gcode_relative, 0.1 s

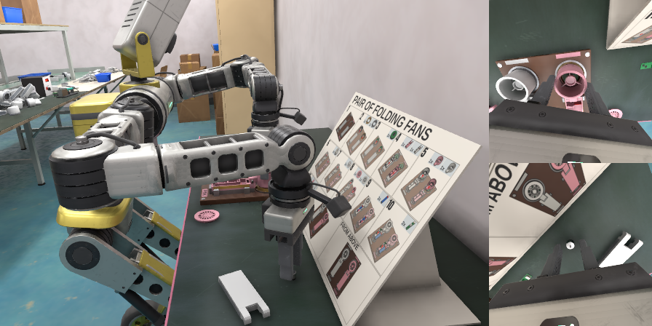R 334 -477 776, 0 0 -100, -53 -85 0, 34. L 351 -115 815, 0 0 -100, -37 -93 0, 57. Base. Camera 221 -1014 1155, 8 94 -33, 99 -10 -5

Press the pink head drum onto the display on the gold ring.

T1 G91 G1 X0.2 Y-0.8 Z-2.2
T2 G91 G1 X0.0 Y0.2 Z-3.4 A0.0 B0.0 C0.0 S50.9
